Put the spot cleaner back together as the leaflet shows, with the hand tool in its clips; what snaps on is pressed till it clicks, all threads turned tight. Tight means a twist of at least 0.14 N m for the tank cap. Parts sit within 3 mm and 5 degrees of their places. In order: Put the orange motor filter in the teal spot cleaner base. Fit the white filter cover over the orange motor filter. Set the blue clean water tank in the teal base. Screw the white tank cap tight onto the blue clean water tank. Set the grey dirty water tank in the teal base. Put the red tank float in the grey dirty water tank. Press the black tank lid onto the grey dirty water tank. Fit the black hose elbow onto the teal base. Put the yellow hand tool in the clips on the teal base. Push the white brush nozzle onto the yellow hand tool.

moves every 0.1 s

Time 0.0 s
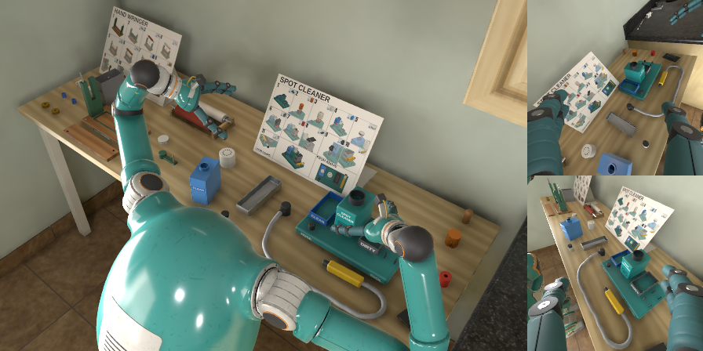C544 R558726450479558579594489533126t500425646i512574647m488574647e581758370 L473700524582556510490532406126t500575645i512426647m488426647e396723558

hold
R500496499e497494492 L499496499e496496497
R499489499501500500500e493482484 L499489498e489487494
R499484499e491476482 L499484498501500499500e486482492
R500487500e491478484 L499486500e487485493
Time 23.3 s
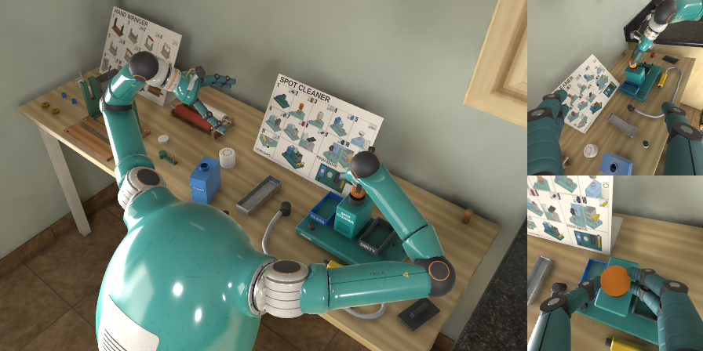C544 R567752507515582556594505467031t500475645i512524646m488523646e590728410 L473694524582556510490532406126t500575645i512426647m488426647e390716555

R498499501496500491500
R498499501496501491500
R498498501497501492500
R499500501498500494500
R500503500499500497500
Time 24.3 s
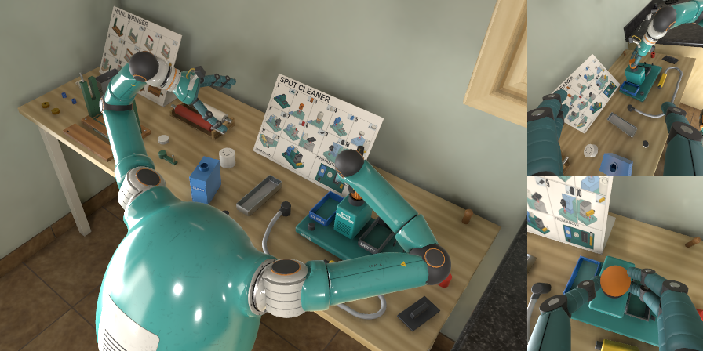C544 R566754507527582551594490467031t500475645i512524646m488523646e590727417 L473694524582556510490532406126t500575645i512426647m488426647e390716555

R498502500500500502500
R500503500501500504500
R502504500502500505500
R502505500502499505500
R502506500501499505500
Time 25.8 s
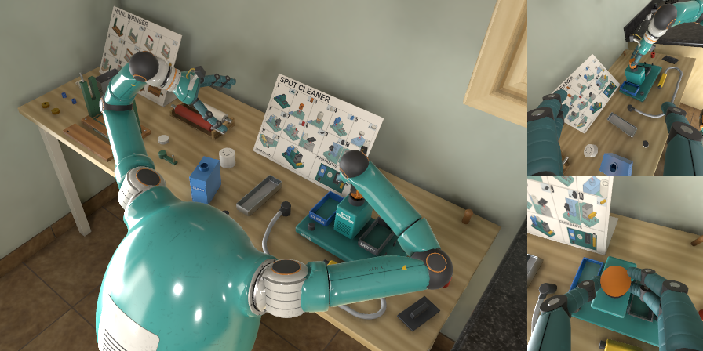C544 R567753507523581553594496466031t500475645i512524646m488524646e590727415 L473694524582556510490532406126t500575645i512426647m488426647e390716555

hold
R500499500
hold
hold
R500499500500500502500
R501499500501500506500
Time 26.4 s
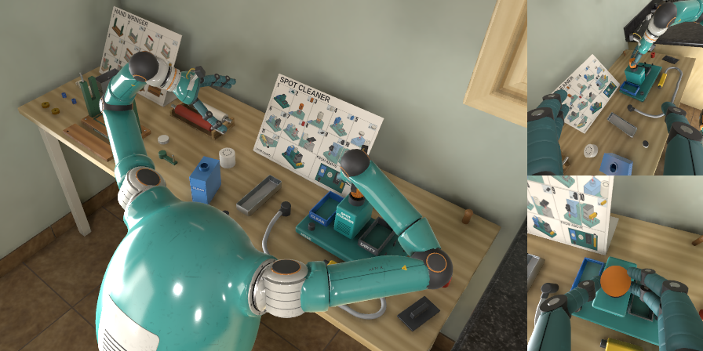C544 R567752507522582553594497467031t500475645i512524646m488524646e590727415 L473694524582556510490532406126t500575645i512426647m488426647e390716555

R502499499502500509500
R503498499502500509500
R502497500503500509500
R501499500502500509500
R502500499502500507500
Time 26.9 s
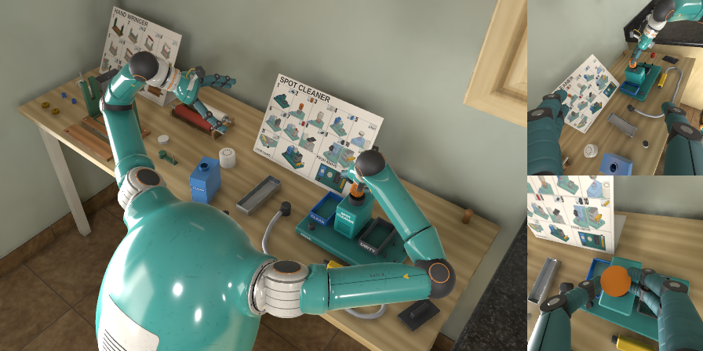C544 R567751507507582557593515467031t500475645i512524646m488524646e590729410 L473694524582556510490532406126t500575645i512426647m488426647e390716555

R501503500
R500504500500500501500
R500505500
R501504500
R502503499
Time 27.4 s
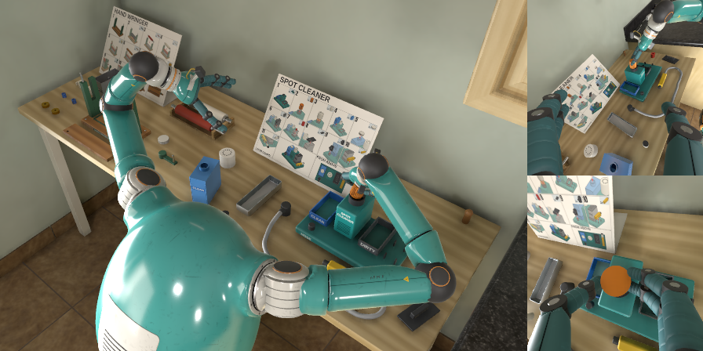C544 R568754507505582557593517467031t500475645i512524646m488524646e591730408 L473694524582556510490532406126t500575645i512426647m488426647e390716555

R502503499500500499500
R501502500499500498500
R500503500499500496500
R499504501498500495500
R499505501498500495500
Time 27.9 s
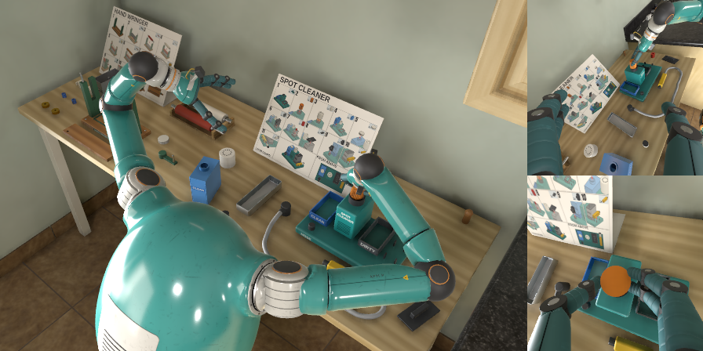C544 R567754507510582556594511467031t500475645i512524646m488524646e590730409 L472694524582556510490532406126t500575645i512426647m488426647e390716555

R499506501498500495500
R501500501500500501500
hold
hold
hold
hold
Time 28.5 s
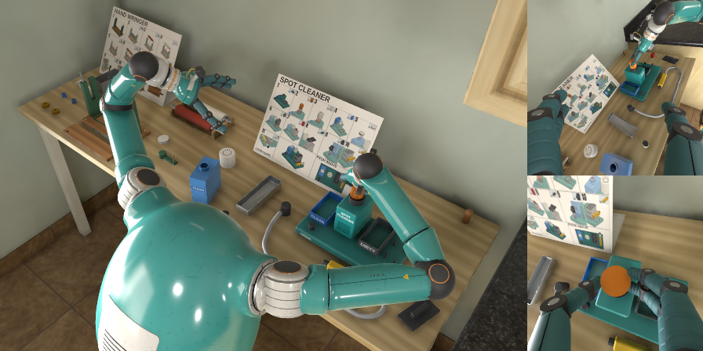C544 R567754507510582556594511467031t500475645i512524646m488524646e591730410 L472694524582556510490532406126t500575645i512426647m488426647e390716555

hold
R500499500
R500497500
R500495500
R500496500
R500498500
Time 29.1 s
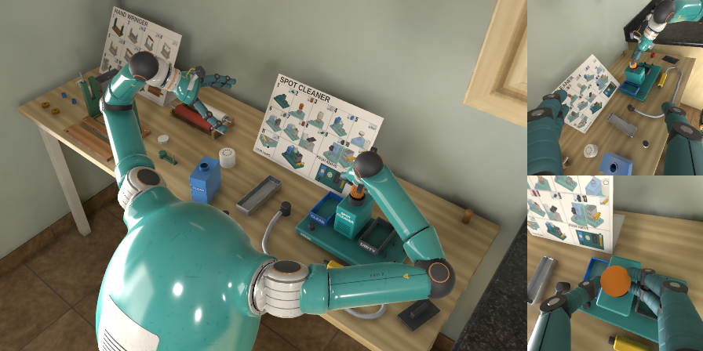C544 R567753507510582556594511467031t500475645i512524646m488524646e590729410 L473694524582556510490532406126t500575645i512426647m488426647e390716555

R500499500
hold
hold
hold
R500499499501500503500
R500497498502500505500
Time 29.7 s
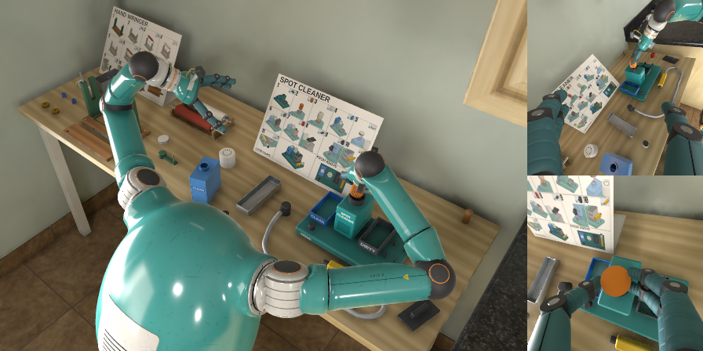C544 R567752507508582557593514467031t500475645i512524646m488524646e590729409 L473694524582556510490532406126t500575645i512426647m488426647e390716555

R501500498502501504500
R500503499
R500505500
R501505500
R502504499
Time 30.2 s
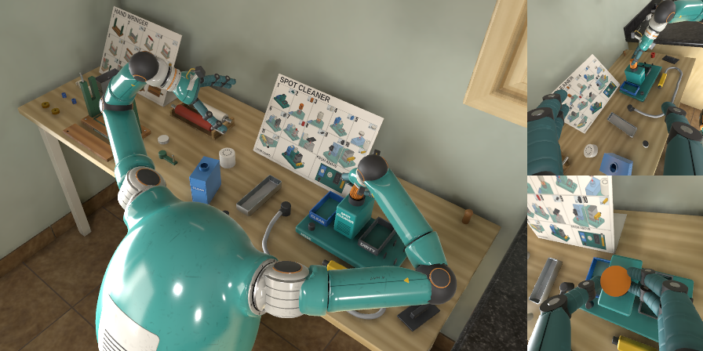C544 R568754506506581558593517467031t500475645i512524646m488524646e591730407 L473694524582556510490532406126t500575645i512426647m488426647e390716555

R502502499
R501502500499500498500
R501502500498500497500
R499503500498500496500
R499504501499500495500
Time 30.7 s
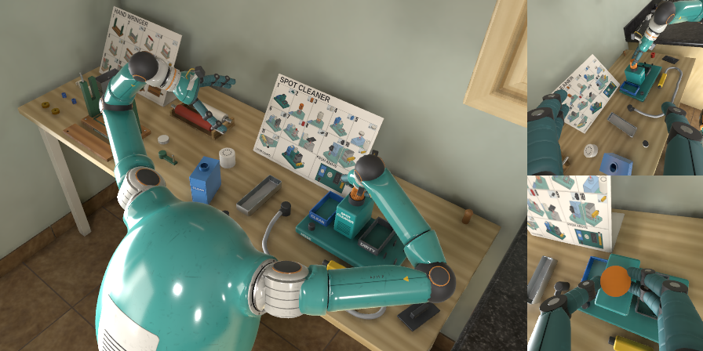C544 R568754506509582556593512467031t500475645i512524646m488524646e591730408 L472694524582556510490532406126t500575645i512426647m488426647e390716555

R498505501498500495500
R498506501497500495500
R498506502498500495500
R499503501499500496500
R499503501t500520493i500484494
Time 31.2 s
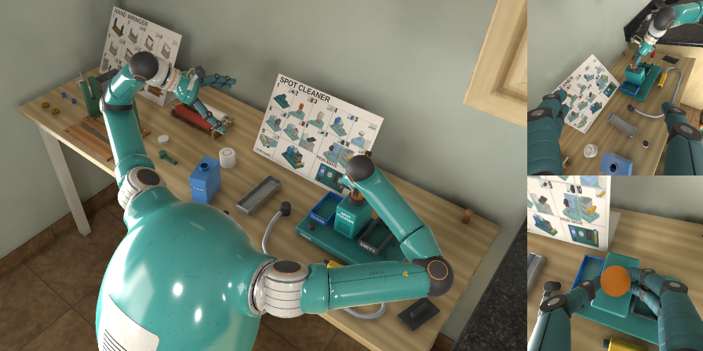C544 R567757506517583554594503466031t500475645i512524646m488524646e590730412 L473694524582556510490532406126t500575645i512426647m488426647e390716555

R500503501
hold
R500501500
hold
hold
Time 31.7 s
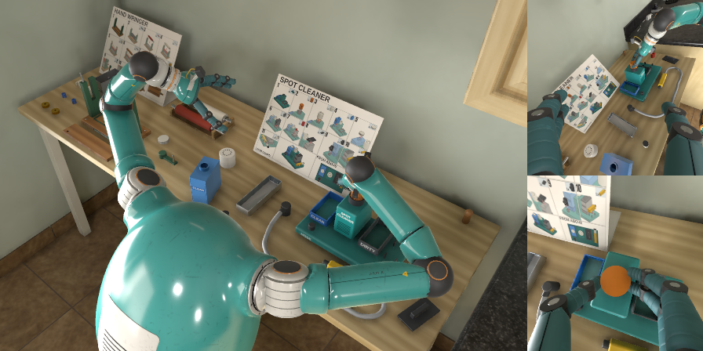C544 R567757506517583554594503466031t500475645i512524646m488523646e590730412 L473694524582556510490532406126t500575645i512426647m488426647e390716555

Rt500516495i500488496m500487495 L499512508498496501500t500496500i500504500m500504500
R500501500t500505499i500496499m500495499 L498525518496491503500t500488500i500512500m500512500
Rt500499500i500501500m500501500 L497534525494488504500t500488500i500512500m500512500
Rt500498500i500502500m500502500 L496538527494487504500t500490500i500511500m500511500
Rt500497500i500503500m500503500 L496541528494486504500t500493500i500511500m500511500
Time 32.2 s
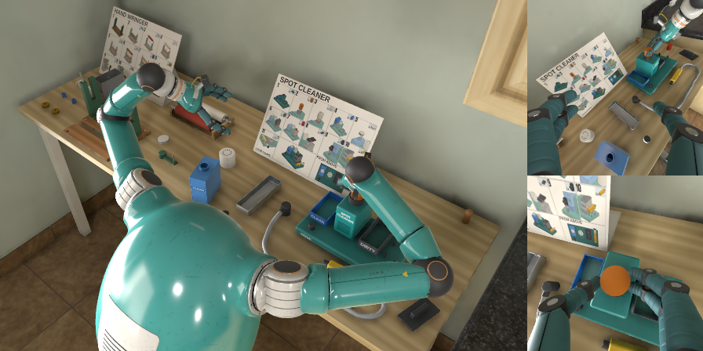C544 R567758506517583554594503466036t500472646i512526646m488525646e590731412 L471710535576562520507523403105t500562646i512440647m488440647e386726555

R500499500t500497500i500504500m500504500 L496542529493485505500t500494500i500511500m500511500e494531499
R499492498t500492500i500508500m500508500 L496543530493485505500t500494500i500511500m500511500e492528496
R499483496t500494500 L497542530493485505500t500494500i500510500m500510500e482518491
R498474493 L496543530493485505500t500493500i500504500m500504500e482513489
R499471490500501500500 L496542530494485505500t500492500i500504500m500504500e488516492
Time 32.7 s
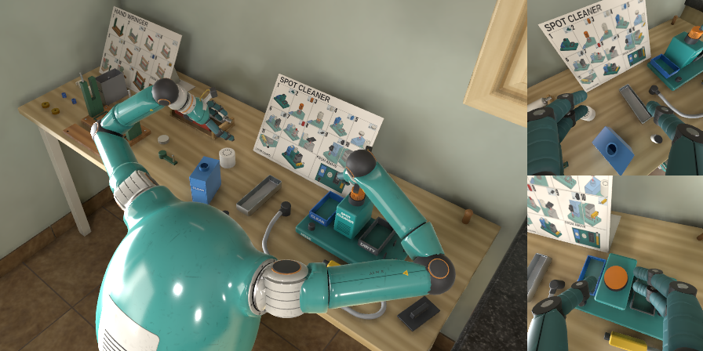C544 R566749504517583554594503466051t500466646i512533646m488533646e590727411 L469734552562572530533511406082t500552646i512453647m488453647e379740551

R508480483500504499500 L497542530493485505500t500499500i500503500m500503500e494518495
R520492476501508499500 L497542530493485505500t500486500i500515499m500515499
R529497468502511498500 L497542529494485505500t500497500i500501500m500501500
R534496462502513498500 L497542529494485505500i500501500m500501500
R535496460502514498500 L496542529493485505500t500503499i500493500m500493500
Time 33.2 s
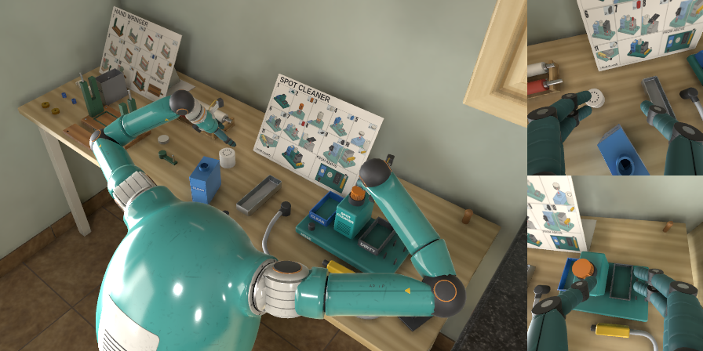C544 R578745490528581552588501452051t500465645i512534646m488534646e589721394 L467755568547581535555504417069t500545646i512459647m488459647e376748549

R537497459502515497500 L496543530493485505500
R536497461502514497500 L497540528494486504500i500497500m500497500
R534496462502513498500 L497538527495486504500e510513502
R528496469502511498500 L498532522495489504500e510513502
R521498477501508499500 L499523517496492503500e508510502
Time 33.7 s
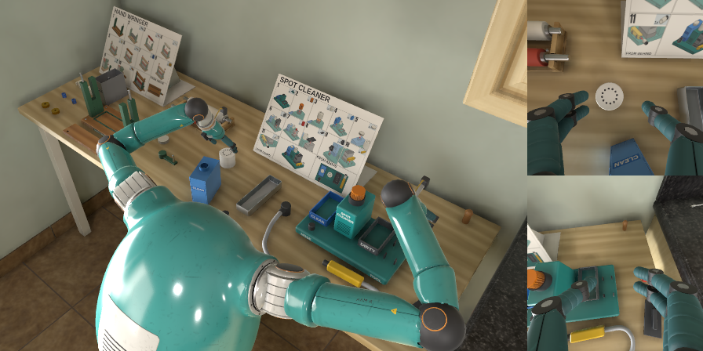C544 R598742468545577546572500430051t500465645i512534646m488534646e577708368 L465778584530589535575500434074t500546645i512455647m488455647e380755549

R511499488501505499500 L499512509
L499504502500498500500
R500500500500500500500
R500500500 L500500500
hold
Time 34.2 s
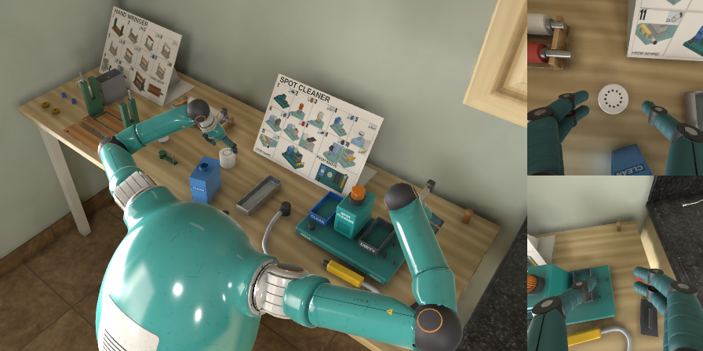C544 R600742466546576545570500428051t500465645i512534646m488534646e574705365 L465780585529589535577500437074t500546645i512455647m488455647e381756549

L500502500
L500510501
L499520502500501501500
L500525503
L502524504
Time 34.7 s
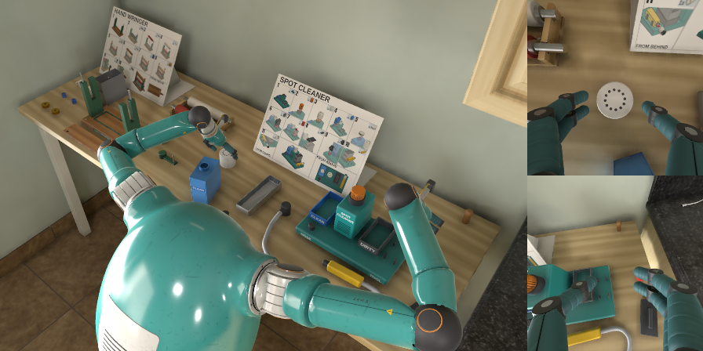C544 R600742466546576545570500429051t500465645i512534646m488534646e574705365 L465789587528589535577500436074t500546645i512455647m488455647e380759548

L503522504
L503516503
L501509501
hold
L500500500
hold
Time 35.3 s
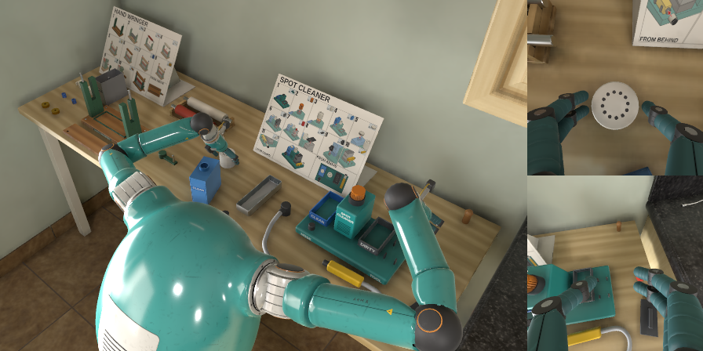C544 R600742466546576545570500429051t500465645i512534646m488534646e574705365 L466795588529589535577500436074t500546645i512455647m488455647e380762547

Lt500495500i500504500m500504500
Li500505500m500505500
Lt500495500
Lt500495500i500505500m500505500
Lt500495500i500505500m500505500
Lt500495500i500505500m500505500
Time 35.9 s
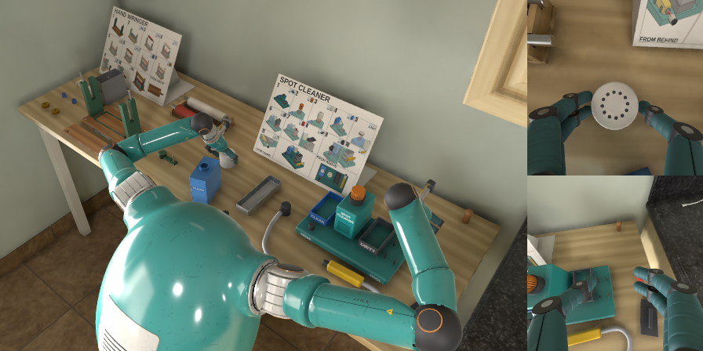C544 R600742466546576545570500429051t500465645i512534646m488534646e574705365 L466795588529589535577500436061t500539645i512462647m488462647e380762547

Lt500495500i500505500m500505500
Lt500495500i500505500m500505500
Lt500495500i500505500m500505500
Lt500501500i500501500m500505500
Lt500495499i500504499m500504499
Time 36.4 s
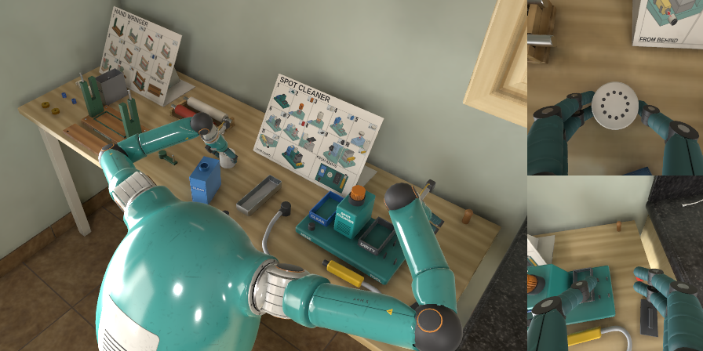C544 R600742466546576545570500429051t500465645i512534646m488534646e574705365 L466795588529589535577500436052t500536646i512466647m488467647e380762547

Lt500482496i500513497m500512497
Lt500471491i500521495m500520495
Lt500468489i500524494m500523494
L500498500i500525493m500524493
L500486500500502500500
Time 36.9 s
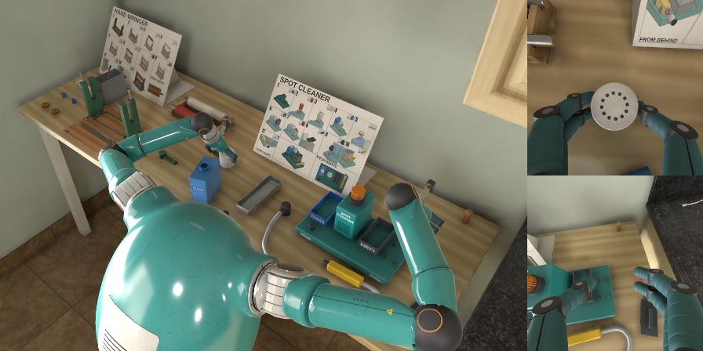C544 R600742466546576545570500429051t500465645i512534646m488534646e574705365 L466794588529589535577500436048t500533645i512467646m488468646e380762547

L501471500500503500500
L506460496500505500500e508485509
L512455491500507500500e514485512
L520456485500507500500
L527464479500507501500
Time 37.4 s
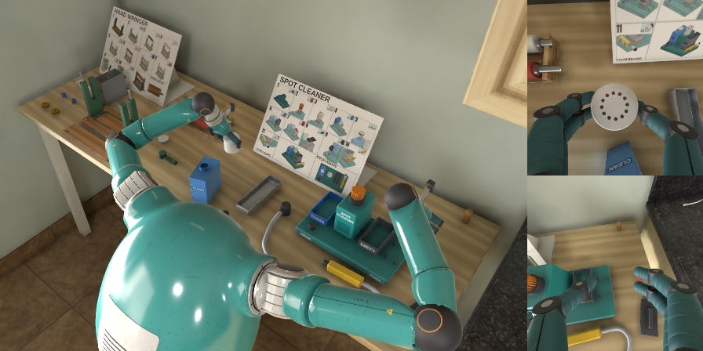C544 R600743466546576545570500428051t500465645i512534646m488534646e574705365 L471774584532589532570501429048t500533645i512467646m488468646e386754553

L534471475500507500500e532485515
L537478472500506500500e534484514
L539482470500506500500e536482513
L539486469500506500500e536482511
L540485469500506500500e537479509
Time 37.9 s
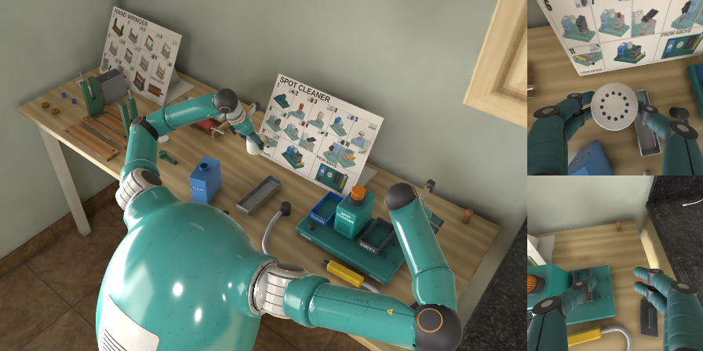C544 R600742466546576545570500428051t500465645i512534646m488534646e574705365 L493761566535589528560501420048t500533645i512467646m488468646e405744560

L540485469500506500500e538477507
L540485469500506500500e540479504
L540485469500506500500e543485501
L540485469500507499500e542481498
L539486469500506500500e540482496
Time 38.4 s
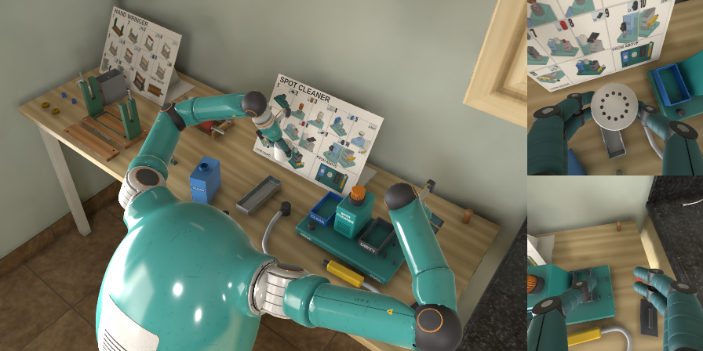C544 R600743466546577545570500428051t500465645i512534646m488534646e574705365 L515753549538589524550502414048t500533645i512467646m488468646e429733561

L538485470500506500500
L540485469500506500500e542483489
L540486470500506500500e538478487
L539485470500506499500
L539486469500506500500
